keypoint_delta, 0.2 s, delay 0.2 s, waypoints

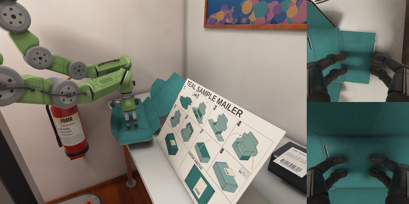R -146 487 805, 4 100 1, -20 0 98, 49, tips 19 -33 131, 18 32 131, -18 32 131, -18 -32 132. L -189 483 1081, 2 99 -12, -18 12 98, 54, tips 19 37 133, 18 -33 132, -18 -33 132, -18 37 133. Base. Camera 490, -3 42 91, 100 7 0

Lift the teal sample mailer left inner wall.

R499516496502500496501500506t500500503i500507505m500500500r500500501 L503482495503499482498501512t500491497i500500500m500500500r500492498 B500500500
